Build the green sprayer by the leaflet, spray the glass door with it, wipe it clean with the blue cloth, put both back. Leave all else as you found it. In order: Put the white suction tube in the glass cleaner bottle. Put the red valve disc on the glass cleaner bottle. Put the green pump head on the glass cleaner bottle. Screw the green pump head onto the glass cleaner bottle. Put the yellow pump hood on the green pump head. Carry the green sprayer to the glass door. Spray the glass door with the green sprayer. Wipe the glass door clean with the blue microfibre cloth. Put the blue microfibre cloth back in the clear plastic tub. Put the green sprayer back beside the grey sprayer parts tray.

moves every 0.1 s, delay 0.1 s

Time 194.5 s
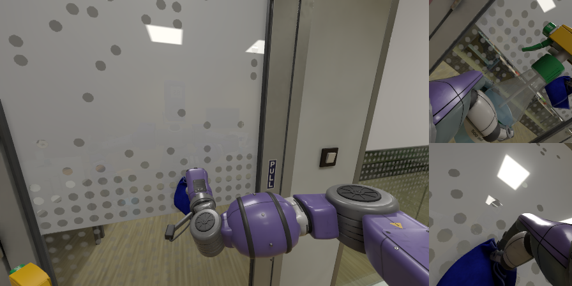C512 R477559367477543587489410541000t523540624i521556627m505544623r488547622e565547310 L425611298584514553553500415061t515489624i520412627m504414625r487412621e379561198 E488512

R446502491e447504503
R460513495e460510500
R480522500e479514499
R512520508e510509500
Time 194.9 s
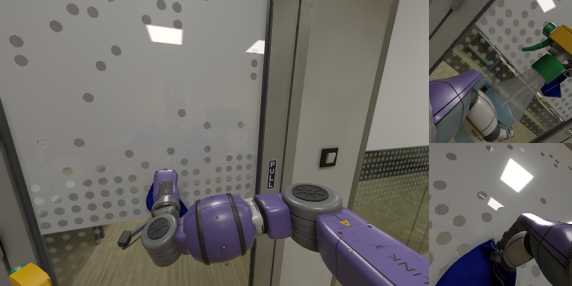C512 R456559362477543588489410541000t523540624i521556627m505544623r488547622e545549312 L425611298584514553553500415061t515489624i520412627m504414625r487412621e379562198 E488512

R539511515e537501500
R555503519e551497497
R558502520e553496494
R556508520e551498491
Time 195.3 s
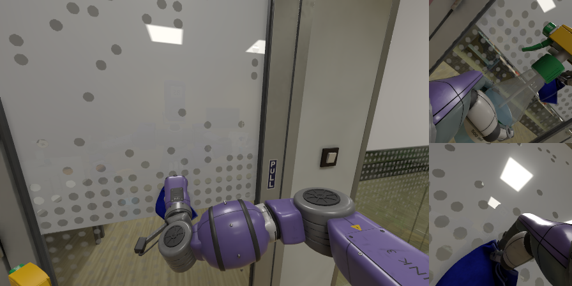C512 R467564364477543587489410541000t524540624i522556627m505544623r488547622e555551311 L425611298584514553553500415061t515489624i520412627m504414625r487412621e379561198 E488512

R555515519e548502488
R554517519e544503486
R555517519e542501484
R557512520e542500481
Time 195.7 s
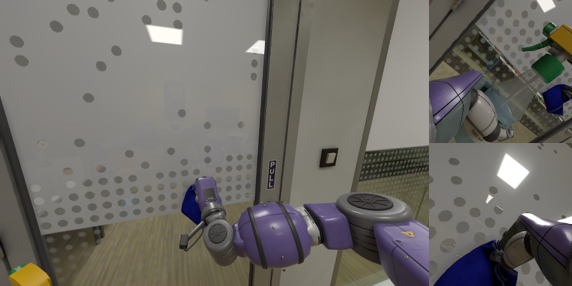C512 R488568370476543587489410541000t524540624i522556627m505544623r488547622e575551307 L425611298584514553553500415061t515489624i520412627m504414625r487412621e379562198 E488512

R557505520e542498478
R556502520e537496478
R554501519e533495478
R544500517
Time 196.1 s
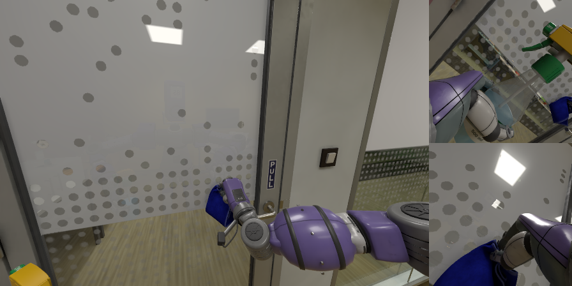C512 R510571375476543587489410541000t524540624i522556627m505543623r488547622e592550298 L425611298584514553553500415061t515489624i520412627m504414625r487412621e379562198 E488512

R533501514
R519501510
hold
R503501506
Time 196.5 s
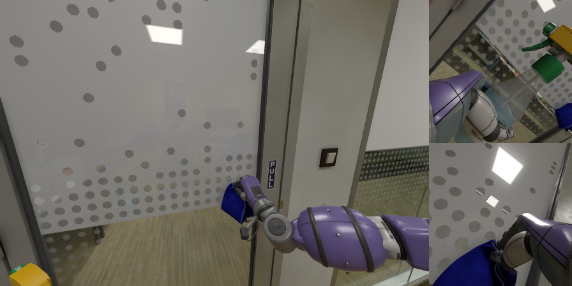C512 R523571379476543587489410541000t524540624i522556627m505543623r488547622e600549292 L425611298584514553553500415061t515489624i520412627m504414625r487412621e379562198 E488512

hold
hold
R503501500
R505501491
